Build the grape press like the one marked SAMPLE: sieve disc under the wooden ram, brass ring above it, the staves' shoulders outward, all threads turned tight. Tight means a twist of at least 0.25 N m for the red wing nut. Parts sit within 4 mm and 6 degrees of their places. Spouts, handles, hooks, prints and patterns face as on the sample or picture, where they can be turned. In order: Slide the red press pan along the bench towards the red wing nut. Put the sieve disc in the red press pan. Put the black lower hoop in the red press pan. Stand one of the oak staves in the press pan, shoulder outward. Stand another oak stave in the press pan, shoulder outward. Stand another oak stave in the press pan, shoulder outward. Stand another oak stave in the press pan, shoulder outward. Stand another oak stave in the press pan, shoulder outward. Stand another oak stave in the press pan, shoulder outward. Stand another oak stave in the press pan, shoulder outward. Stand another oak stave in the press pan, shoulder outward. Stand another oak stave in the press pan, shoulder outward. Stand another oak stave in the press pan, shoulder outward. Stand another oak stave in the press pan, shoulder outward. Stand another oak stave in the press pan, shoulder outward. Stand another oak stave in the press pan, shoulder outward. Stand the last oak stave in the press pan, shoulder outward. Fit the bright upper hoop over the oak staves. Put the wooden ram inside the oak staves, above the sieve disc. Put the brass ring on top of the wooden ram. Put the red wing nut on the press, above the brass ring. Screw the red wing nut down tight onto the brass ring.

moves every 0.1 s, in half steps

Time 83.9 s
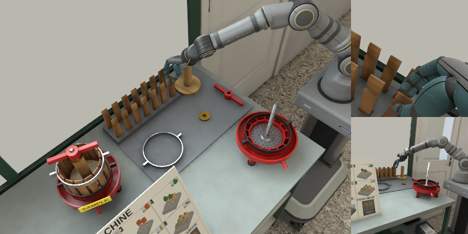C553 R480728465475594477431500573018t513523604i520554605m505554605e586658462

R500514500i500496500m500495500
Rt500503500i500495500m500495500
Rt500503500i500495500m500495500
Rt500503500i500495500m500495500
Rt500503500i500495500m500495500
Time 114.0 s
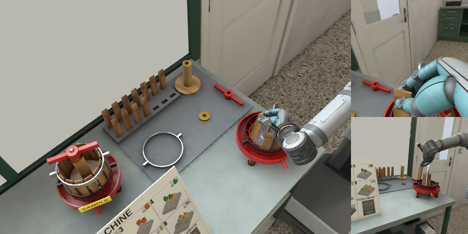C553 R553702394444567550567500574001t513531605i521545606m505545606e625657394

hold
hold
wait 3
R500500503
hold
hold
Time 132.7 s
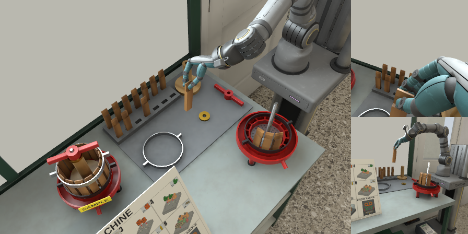C553 R501676409456582462435500576002t513531604i520545605m506546605e585635472

R648440470500506497500
R649440469
R648442467501504499500
R650448466500504500500
R651458468500506500500
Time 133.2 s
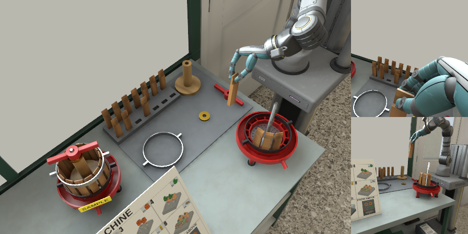C553 R533663403455582464437500578002t513531604i520545605m506546605e595633475

R654482468
R649510469501506499500
R634554470501506499500
R614592475500506497500
R591624480500506497500
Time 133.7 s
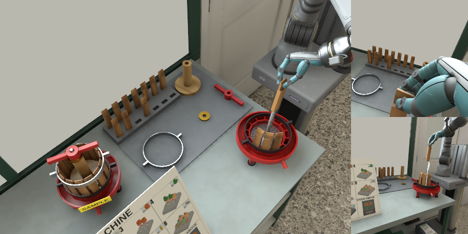C553 R563668397453582466441500580002t513531604i520545605m506546605e598634471

R571636485
R551634487501504499500
R534624490
R517606492
R503586494
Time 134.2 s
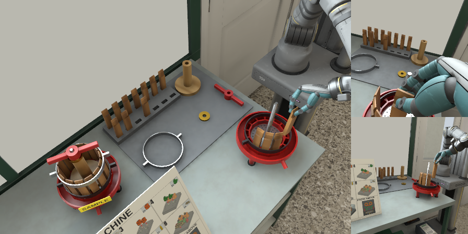C553 R575696394453582467443500582002t513531604i520545605m506546605e597637462

R496554496
hold
hold
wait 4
R496498501
hold
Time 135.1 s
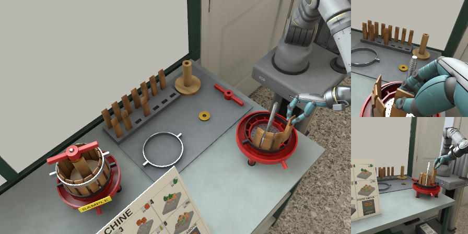C553 R575702393453582467443500582002t513531604i520545605m506546605e596638460

hold
R492502497503504494500
R486506494507506490500
R485514492507506490500
R490520495
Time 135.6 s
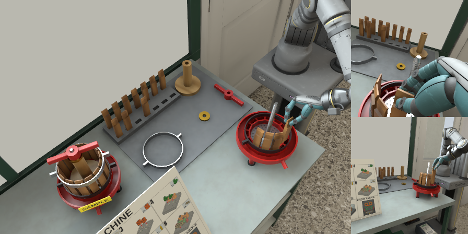C553 R573704392456585471445499583002t513531604i520545605m506546605e595640458

R494524497
R497524497
R499524496
R500522494
hold
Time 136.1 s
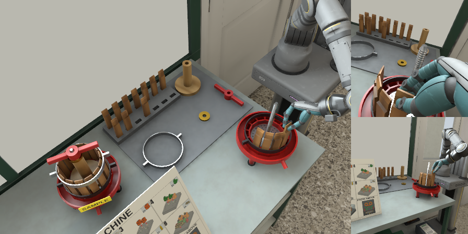C553 R573709391456585472445499584002t513531604i520545605m506546605e594641455

hold
hold
R499500501
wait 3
R497500500
R499504499
R500508497
R500510500
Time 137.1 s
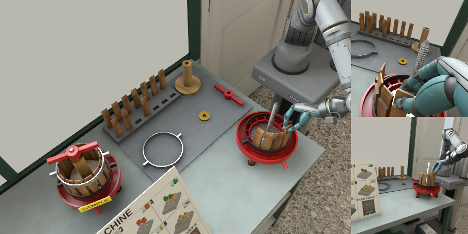C553 R573711391456585472445499583002t513531604i520545605m506546605e594642454

R499512501
R499512501
R499512501
R499512501
R497512503
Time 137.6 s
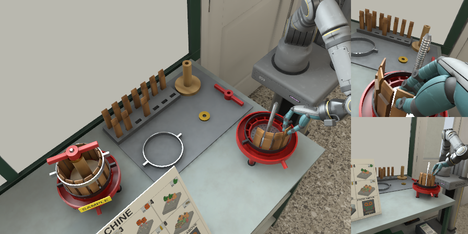C553 R574713391456585471445500583002t513531604i520545605m506546605e593643453

R499514501
R499510501
hold
hold
hold
R497500500t501505498i499497499m500497498
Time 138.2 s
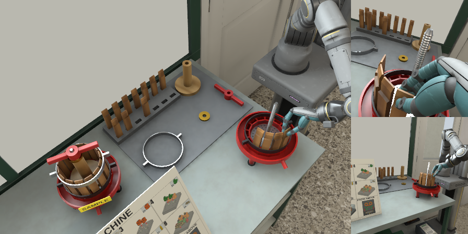C553 R574715391456585472445500583002t513531604i520545605m506546605e593643452

R497502500t499500500i500499500m500499500
Rt500499500i500501500m500501500
R499502501t500499500i500502500m500502500
R499502501t500498500i500503500m500503500
R499498501t500498500i500503500m500503500
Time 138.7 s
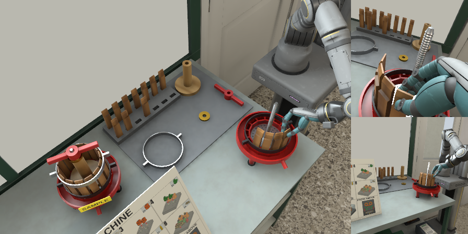C553 R574716391456585471445500583007t513529605i520548606m506548606e593643452

R499468501t500492500i500509500m500509500
R492436500t500491500i500511500m500511500
R462426486500500503500t500493500
R423440471498498504500m500504500
R382470460496496507500
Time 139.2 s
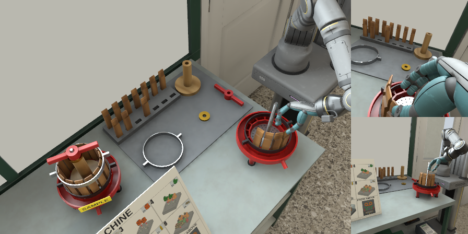C553 R566705387455585471445499583027t513520605i520559606m506559606e593642454

R355490463494494508500
R342504487494494508500
R337510511494494508500
R336514536494494508500
R339516551493494507500
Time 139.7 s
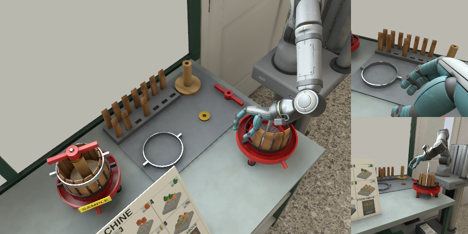C553 R533706387452581466441499581027t513520605i520559606m506559606e585643455

R343518561493494507500
R345518566493494507500
R347520571494494508500
R347518571494494508500
R348520569496494507500
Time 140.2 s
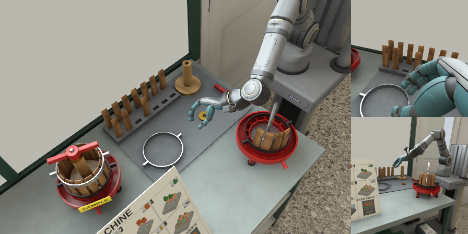C553 R499710400449576460438499578027t513520605i520559606m506559606e577643461

R348518569493494507500
R348520569493494507500
R347518571493494507500
R347518571493494507500
R348520569493494507500
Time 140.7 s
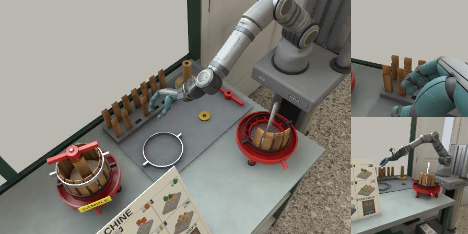C553 R466713414448572455435500576027t513520605i520559606m506559606e565649464

R348522569494494508500
R352526565494494508500
R380538553493496507500
R414550540494496505500
R456542520
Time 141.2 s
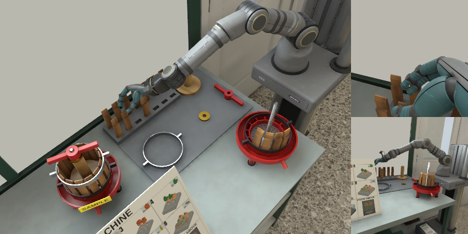C553 R440721426446568450432500573027t513520605i520559606m506559606e550663467

R480524508497498503500
hold
R500500500499500501500
hold
hold
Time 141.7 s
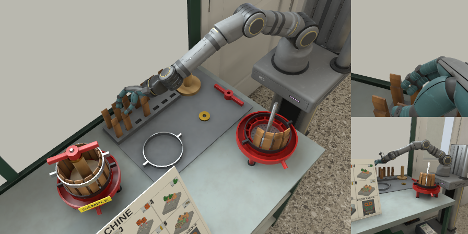C553 R438723426446567449432500573027t513520605i520559606m506559606e548666467

R501512499t500504500i500496500m500496500
R501526499t500506500i500494500m500494500
R504540499t500506500i500494500m500494500
R503540500t500505500i499494500m500494500
R503528500501500501500t500505500i499494500m500494500
